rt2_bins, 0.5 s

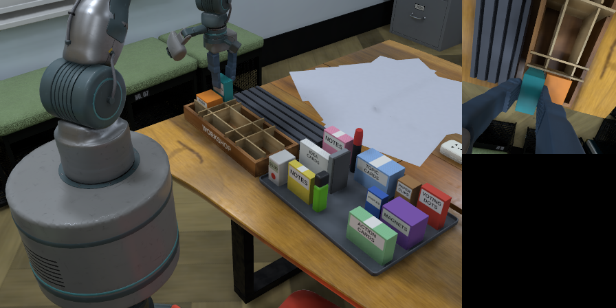R 542 58 870, 0 0 -100, -93 36 0, 30. Base. Camera -513 -756 1556, 66 48 -58, 57 -82 -3

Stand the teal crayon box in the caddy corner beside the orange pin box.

0 128 128 119 128 128 128 180 128 128 128
